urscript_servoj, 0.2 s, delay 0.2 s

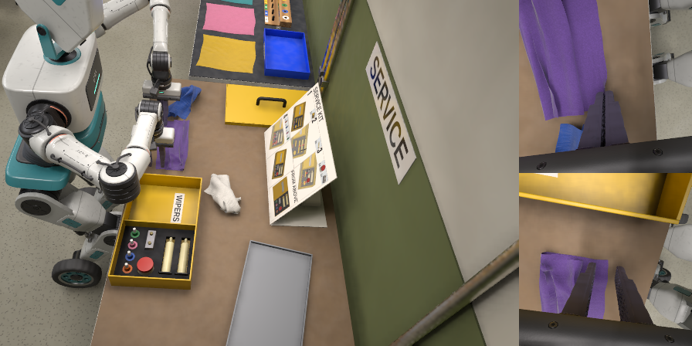R joints 103 43 -101 130 -84 78 -1, 328 -123 18, 0 7 -100, -100 6 0, 30. L joints 115 31 -114 124 -77 66 -7, 338 86 14, 0 -6 -100, -100 6 0, 2. Torso joints 239. Base. Camera 471 -1063 1131, 15 62 -77, 99 -8 13
servoj([1.7900, 0.7481, -1.7587, 2.2650, -1.4657, 1.3671, -0.0193]) # right
rq_move(195) # right
servoj([2.0040, 0.5327, -1.9918, 2.1658, -1.3462, 1.1543, -0.1169]) # left
rq_move(252) # left
set_torso([0.239])
set_base([0.000, 0.000, 0.0000])

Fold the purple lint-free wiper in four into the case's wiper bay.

servoj([1.7689, 0.7460, -1.7717, 2.2547, -1.4917, 1.3558, -0.0260]) # right
servoj([1.9968, 0.5321, -1.9954, 2.1618, -1.3465, 1.1509, -0.1216]) # left
rq_move(255) # left
set_base([0.000, 0.000, -0.0002])
